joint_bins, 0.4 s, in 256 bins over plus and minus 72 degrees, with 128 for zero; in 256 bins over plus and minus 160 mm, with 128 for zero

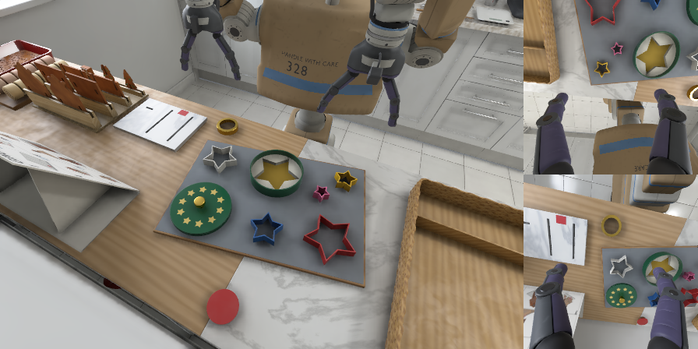R joints 164 24 -127 105 -77 59 66, 324 -252 1099, 0 0 -100, 0 100 0, 126, tips 0 -74 146, 0 74 147. L joints 153 -4 -130 74 -72 68 -114, 392 120 1100, 0 0 -100, 0 -100 0, 126, tips 0 75 146, 0 -74 147. Torso joints 403. Base. Camera 875 60 1427, -61 -19 -77, -31 95 1

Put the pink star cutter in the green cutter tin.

128 128 128 128 128 128 128 255 128 128 128 128 128 128 128 128 128 128 128 128 128 255 128 128 128 128 128 128 128 126 116 127
